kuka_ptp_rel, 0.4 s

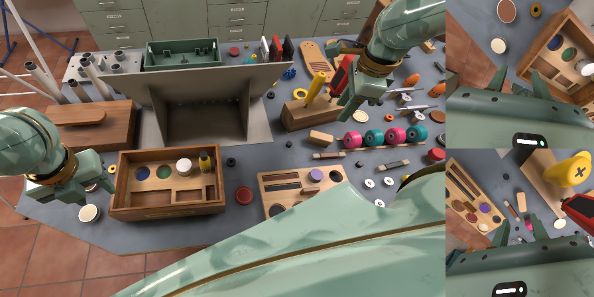R joints -3 118 -22 124 116 -57 -9, 317 -443 165, -1 2 -100, 77 -64 -2, 43. L joints 78 43 -89 122 107 -107 114, 373 158 122, -2 1 -100, 2 -100 -1, 51. Torso joints 350. Base. Head -25 60. Camera 123 -28 570, 46 -21 -86, -42 -91 0

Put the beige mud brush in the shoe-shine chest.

R: PTP_REL {A1 -2.93, A2 -1.08, A3 1.25, A4 -1.11, A5 -2.63, A6 1.51, A7 4.22}
L: PTP_REL {A1 -0.03, A2 0.09, A3 0.02, A4 0.05, A5 -0.03, A6 0.03, A7 -0.06}
